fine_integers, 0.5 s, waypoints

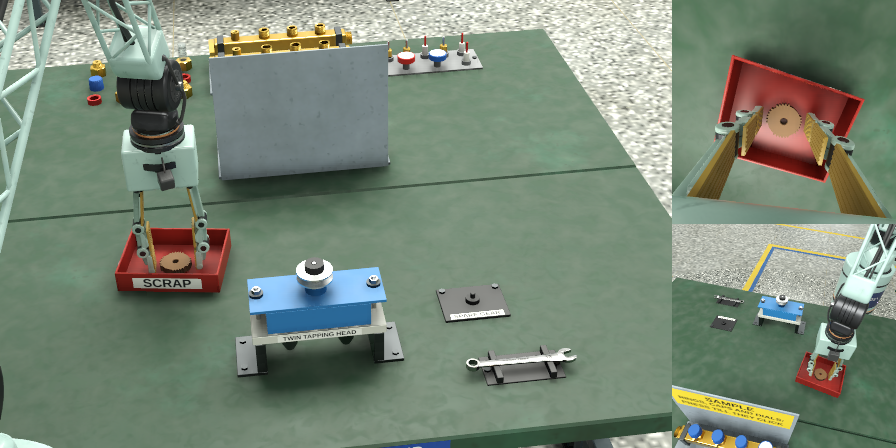R 442 -601 29, 0 0 -100, 61 79 0, 70. Base. Camera -879 233 1137, 60 -56 -57, -69 -72 -3
44179,-60071,2867,-10122,-29719,-8,6965,0,0,0

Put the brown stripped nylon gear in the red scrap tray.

44182,-60078,5283,-10123,-29741,23,6949,8,8,2
